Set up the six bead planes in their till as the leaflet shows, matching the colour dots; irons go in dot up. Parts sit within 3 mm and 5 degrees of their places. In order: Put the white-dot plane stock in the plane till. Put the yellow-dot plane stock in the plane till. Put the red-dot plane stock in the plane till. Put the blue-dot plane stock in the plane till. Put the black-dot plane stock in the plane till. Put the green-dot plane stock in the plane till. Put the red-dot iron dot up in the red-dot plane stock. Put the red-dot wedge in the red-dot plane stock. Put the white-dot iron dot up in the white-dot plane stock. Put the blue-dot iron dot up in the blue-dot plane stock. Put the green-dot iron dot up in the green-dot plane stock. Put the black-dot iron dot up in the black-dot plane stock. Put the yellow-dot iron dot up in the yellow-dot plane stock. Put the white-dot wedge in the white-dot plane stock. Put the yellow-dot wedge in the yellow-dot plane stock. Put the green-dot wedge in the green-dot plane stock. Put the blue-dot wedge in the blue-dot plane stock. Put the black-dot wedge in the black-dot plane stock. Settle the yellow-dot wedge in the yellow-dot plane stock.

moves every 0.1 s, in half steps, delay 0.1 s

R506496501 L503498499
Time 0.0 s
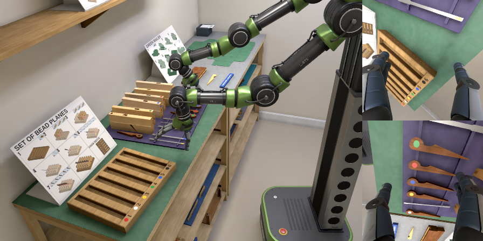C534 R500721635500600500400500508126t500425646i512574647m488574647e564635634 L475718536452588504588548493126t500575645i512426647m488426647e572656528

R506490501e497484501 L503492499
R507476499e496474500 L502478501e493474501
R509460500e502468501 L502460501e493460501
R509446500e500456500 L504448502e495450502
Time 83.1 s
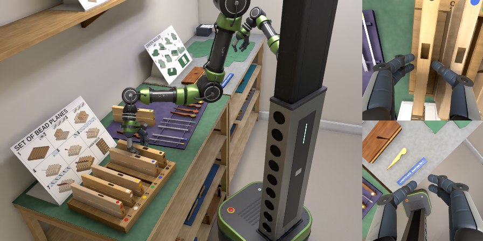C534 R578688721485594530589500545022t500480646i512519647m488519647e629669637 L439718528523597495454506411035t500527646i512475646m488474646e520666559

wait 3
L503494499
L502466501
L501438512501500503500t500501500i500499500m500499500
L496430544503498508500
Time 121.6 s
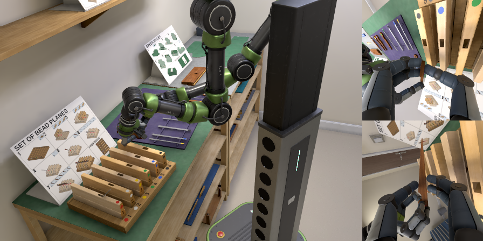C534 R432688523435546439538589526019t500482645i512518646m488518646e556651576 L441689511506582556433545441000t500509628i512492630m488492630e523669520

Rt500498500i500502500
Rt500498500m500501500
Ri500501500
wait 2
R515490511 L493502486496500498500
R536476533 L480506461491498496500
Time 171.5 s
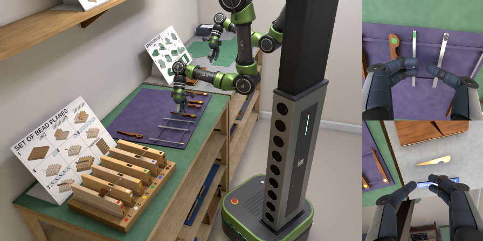C534 R536700716490599506549500587024t500479645i512520646m488520646e613662671 L488726604503600502467503406013t500516629i512485631m488486631e564668572

L513548521
hold
L502506501502500501500
hold
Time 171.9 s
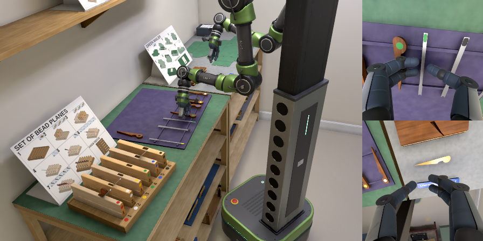C534 R536700716490599506549500587024t500479645i512520646m488520646e613662671 L489732607501600503467504406013t500516629i512485631m488486631e564668571

hold
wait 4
L500500500
hold
hold
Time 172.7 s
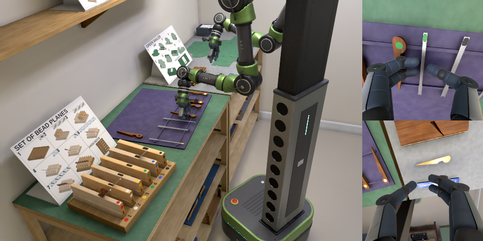C534 R536700716490599506549500587024t500479645i512520646m488520646e613662671 L489732607501600504467504406013t500516629i512485631m488486631e564668571

hold
L503518499
L502534501500498500500
L502540501
L502534501
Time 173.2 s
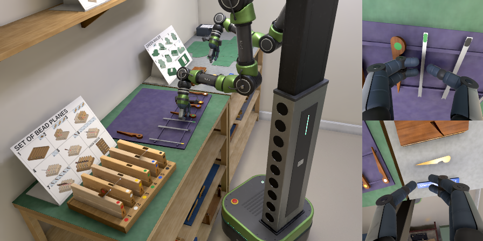C534 R536700716490599506549500587024t500479645i512520646m488520646e613662671 L489736607501600503468504405013t500516629i512485631m488486631e563668572

L503528499
L503526499
hold
L503510499500500500500
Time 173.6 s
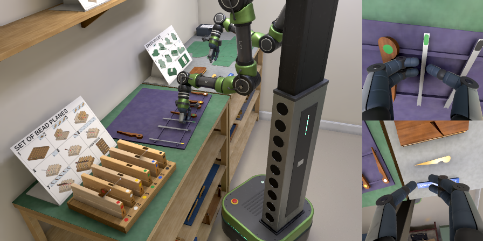C534 R536700716490599506549500587024t500479645i512520646m488520646e613661671 L489741607501600503468503405012t500515628i512485631m488486631e563668572

Lt500501502
Lt500501503
hold
Lt500502504
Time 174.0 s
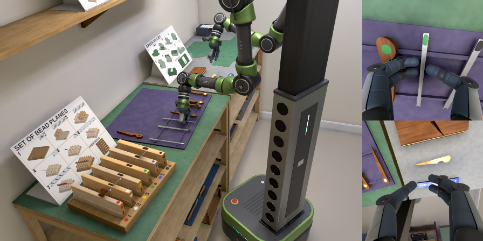C534 R537700716490599506549500587024t500479645i512520646m488520646e613661671 L489741607501600503468503405012t500514628i512485631m488486631e563668572

Lt500499503i500504500m500504500
Lt500497502i500505500m500505500
Li500505500m500505500
Lt500497501i500505500m500505500
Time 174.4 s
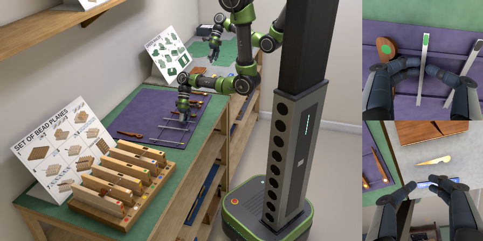C534 R536700716490599506549500587024t500479645i512520646m488520646e613661671 L489741606501600503468503405006t500513628i512489631m488489631e563668572

Lt500502501i500505500m500501500
L504510502t500499500i500501499m500502499
Lt500495498i500503497m500504497
Lt500491496i500505496m500507496
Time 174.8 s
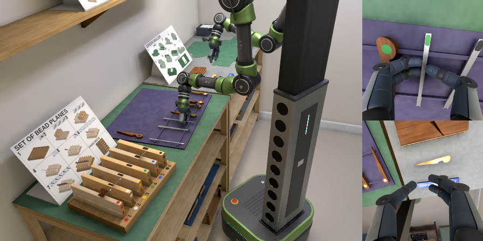C534 R537700716490599506549500587024t500479645i512520646m488520646e613661671 L489741607501600503468503405005t500513628i512492630m488491631e563668572

Lt500490495i500506496
L503498499t500492497
L503490499i500506497
L503476499
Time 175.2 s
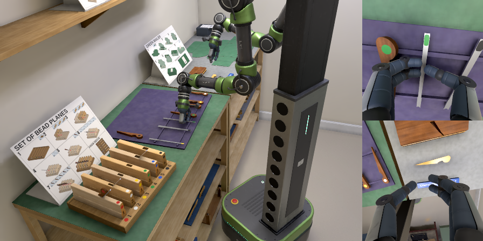C534 R536700716490599506549500587024t500479645i512520646m488520646e613662671 L489741607501600503468503405002t500511627i512491630m488491630e563668572

L503464499t500493496
L503446499
L503432499
L503430499
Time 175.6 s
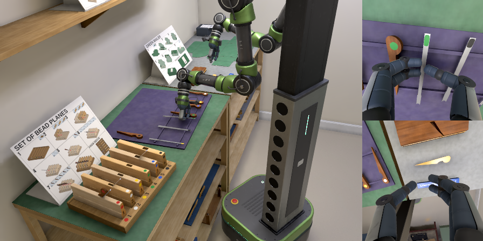C534 R536700716490599506549500587024t500479645i512520646m488520646e613662671 L489732607501600503468504405002t500510627i512491630m488491630e564668572

L503440499
L501462498
hold
hold
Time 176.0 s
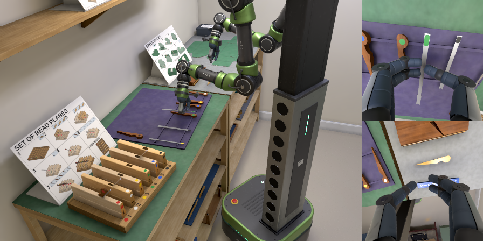C534 R536700716490599506549500587024t500479645i512520646m488520646e613662671 L489725607501600503468503405002t500510627i512491630m488491630e564668571

hold
B500501500
B496509500
B490523500
Lm500508495 B484535500
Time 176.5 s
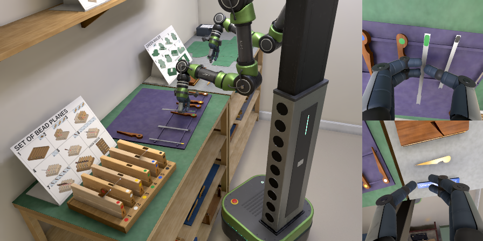C534 R536700715489599505549501587024t500479645i512520646m488520646e611662667 L488724605501600503468503405002t500510627i512491630m488491630e562668567

B483539500
B485533501
B491520501
hold
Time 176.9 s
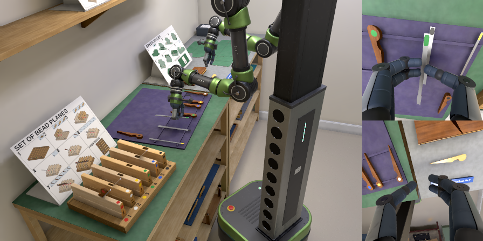C534 R526699698490599507549499587024t500479645i512520646m488520646e604662654 L479725588502600504468504405002t500511627i512491630m488491630e555668554

hold
hold
hold
L496502489
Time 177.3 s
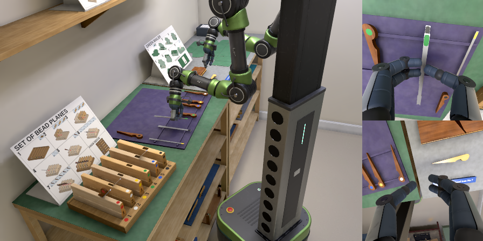C534 R528700702489599505549501587024t500479645i512520646m488520646e604662655 L480724592501600503468503405002t500511627i512491630m488491630e555668555

hold
hold
hold
hold
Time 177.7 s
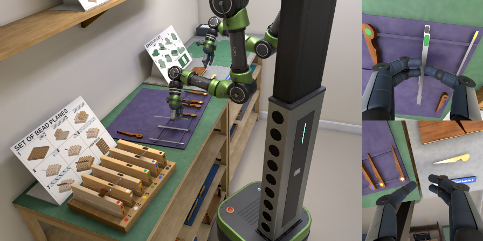C534 R526700699490599506549500587024t500479645i512520646m488520646e604662654 L479725589501600504468504405002t500511627i512491630m488491630e555668554

hold
hold
L502494496500502500500
L501470487496516494500
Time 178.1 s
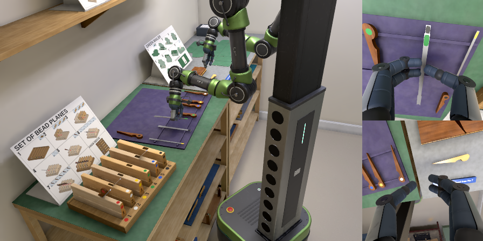C534 R527700700489599506549500587024t500479645i512520646m488520646e604662654 L480725590501600503468503405002t500511627i512491630m488491630e555668555

L503442479493534486500
L503410473490550483500
L506394467487558479500
L506386457485560480500
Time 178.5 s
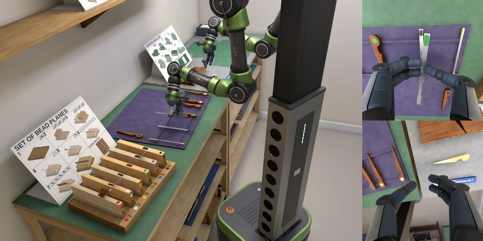C534 R527700699490599506549500587024t500479645i512520646m488520646e604662654 L480714587509600498449503414002t500511627i512491630m488491630e555668555

L506386448483556479500
L501394433482548481500
L493404421481538483500
L485420404479526484500
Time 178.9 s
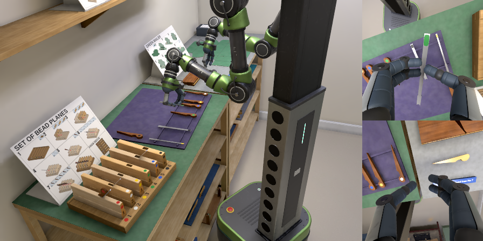C534 R527700700490599506549500587024t500479645i512520646m488520646e604662654 L480696579517597486426503433002t500511627i512491630m488491630e555668556

L479436394479516484500
L471456387479504484500
L466472383478494486500
L461488380480484487500
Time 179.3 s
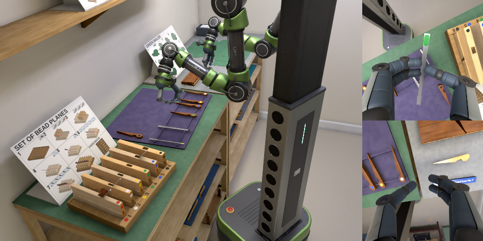C534 R527700700490599506549500587024t500479645i512520646m488520646e604662654 L476683558526592471419504441002t500511627i512491630m488491630e549669562

L457496379480476485500
L456502378482470486500
L454502377483466484500
L456504378483464484500
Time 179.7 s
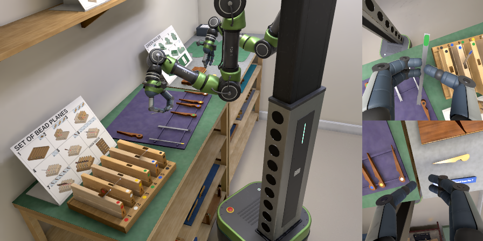C534 R527700700489599506549500587024t500479645i512520646m488520646e604662654 L470682539537586466427504432002t500511627i512491630m488491630e540669564

L454504377484462482500
L454504377487464481500
L454502377487466481500
L453502379488472482500
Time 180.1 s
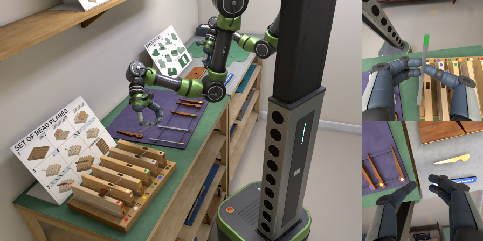C534 R527700700490599506549500587024t500479645i512520646m488520646e604662654 L461683518554578469445505417002t500511627i512491630m488491630e522667561

L454504381489480480500
L459510390490488483500
L465518406494496484500
L474534434495500491500
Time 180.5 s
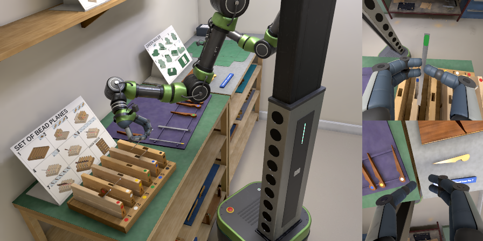C534 R526700699490599506549500587024t500479645i512520646m488520646e604662654 L452684494569567473459506409002t500511627i512491630m488491630e501659550

L484542462
L493536486498502499500
hold
hold
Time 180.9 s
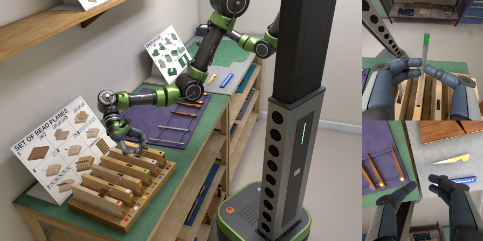C534 R527700699490599506549500587024t500479645i512520646m488520646e604662654 L449690488571564472459506409002t500511627i512491630m488491630e498657548

hold
hold
L506506496499500502500
L509512495
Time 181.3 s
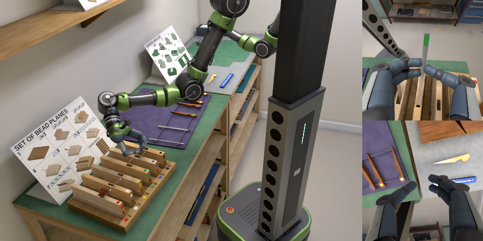C534 R527700700490599506549500587024t500479645i512520646m488520646e604662654 L449690488571565472459506409002t500511627i512491630m488491630e499657548

L513514495497500501500
L512510497
L512506499
L508502501
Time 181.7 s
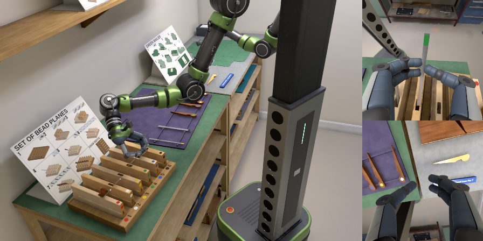C534 R527700700490599506549500587024t500479645i512520646m488520646e604662654 L451693487571564471459505409002t500511627i512491630m488491630e500658549

L507500503
L507500503
L504504500
L501506498
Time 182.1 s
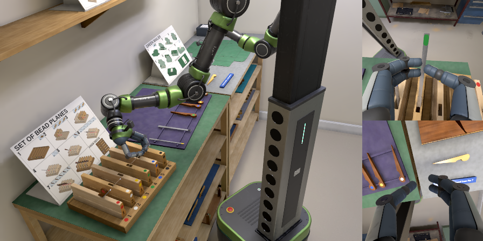C534 R527700700490599506549500587024t500479645i512520646m488520646e604662654 L451693487571565471459504409002t500511627i512491630m488491630e501658549

L501506498
hold
hold
L503498499
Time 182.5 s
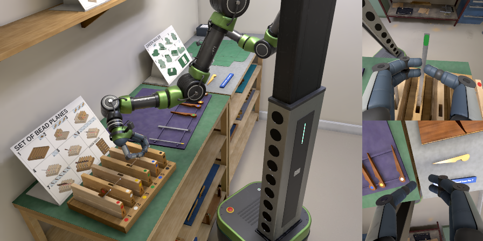C534 R527700700490599506549500587024t500479645i512520646m488520646e604662654 L451695487571564471459505409002t500511627i512491630m488491630e501658549

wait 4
L505496498
hold
L504498500500498500500
hold
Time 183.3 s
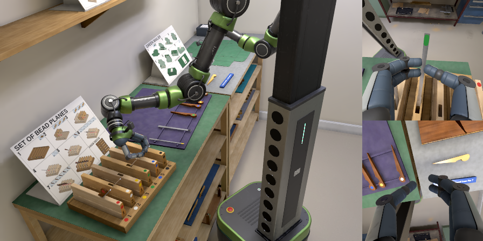C534 R527700700490599506549500587024t500479645i512520646m488520646e604662654 L451694487571565471459505409002t500511627i512491630m488491630e501658549

L503498499
hold
L503498499
L496508505
L487520510
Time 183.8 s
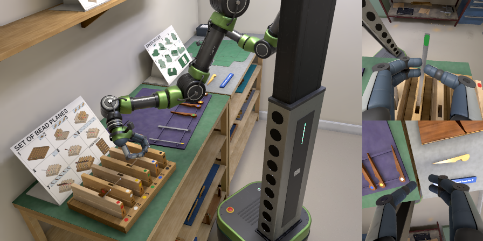C534 R527700700490599506549500587024t500479645i512520646m488520646e604662654 L451695487571564472459505409002t500511627i512491630m488491630e500658548

L476532514
L471540516
L468548519499500502500
L465550520
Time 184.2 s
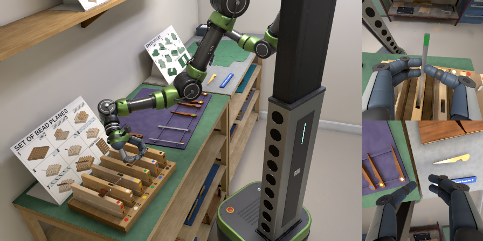C534 R527700700490599506549500587024t500479645i512520646m488520646e604662654 L446702490571564471459505409002t500511627i512491630m488491630e495655548

L467548520499498502500
L470542518
L476534516
L482528512
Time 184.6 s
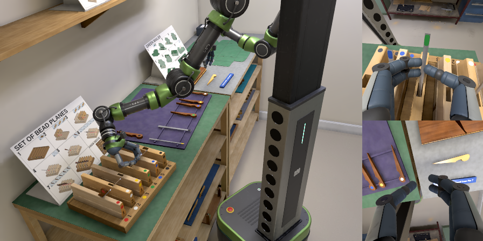C534 R527700700490599506549500587024t500479645i512520646m488520646e604662654 L440710493572564472460504408002t500511627i512491630m488491630e487650548

L490516507
L497506503
hold
L502498501499500502500
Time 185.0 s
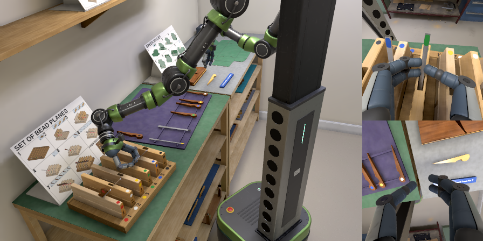C534 R527700700490599506549500587024t500479645i512520646m488520646e604662654 L438712494571564472460504408002t500511627i512491630m488491630e485648548

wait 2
Lt500495497i500505497m500506497
Lt500498499i500502499m500502499
Lt500501500i500499500m500499500
Lt500502500i500498500m500498500
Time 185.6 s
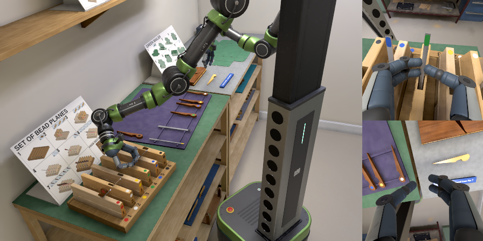C534 R527700700490599506549500587024t500479645i512520646m488520646e604662654 L438712494571564471460503408003t500511627i512491630m488491630e485648548

Lt500503500i500497500m500497500
hold
hold
Lt500501501i500497500m500497500
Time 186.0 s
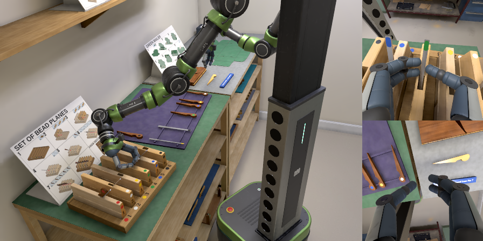C534 R527700700490599506549500587024t500479645i512520646m488520646e604662654 L438712494571564472460503408009t500514628i512488630m488488631e485648548

hold
Lt500501502
Lt500501501
hold
L502494501
L490466507
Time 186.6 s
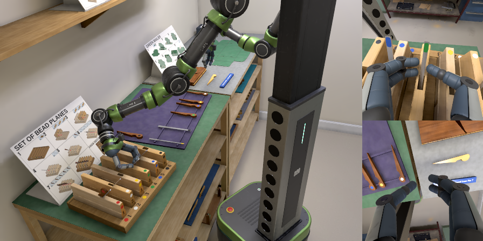C534 R527700700490599506549500587024t500479645i512520646m488520646e604662654 L438712494571564472460503408013t500516629i512486630m488485631e485648548

L480438520501500503500t500501500i500498500m500499500
L489424550503500508500
L511434579506498516500
L542458604510496522500
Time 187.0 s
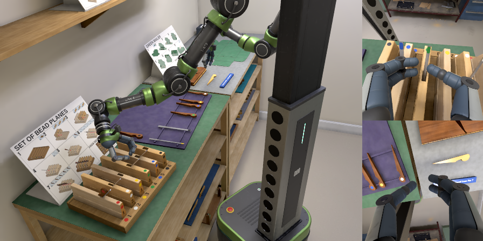C534 R526700699490599506549500587024t500479645i512520646m488520646e604662654 L435703500569567472460503408015t500516629i512484630m488485631e486649550

L561478614512496527500
L572494619514496528500
L575502618514496528500
L573512617514494528500
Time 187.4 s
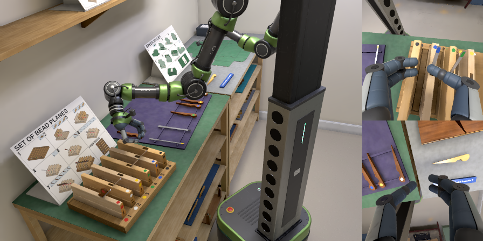C534 R527700700490599506549500587024t500479645i512520646m488520646e604662654 L446699523555581479461503408015t500517629i512484630m488484631e508663560

L571518617514494528500
L571526617514494528500
L571532617514496528500
L572540615511496529500
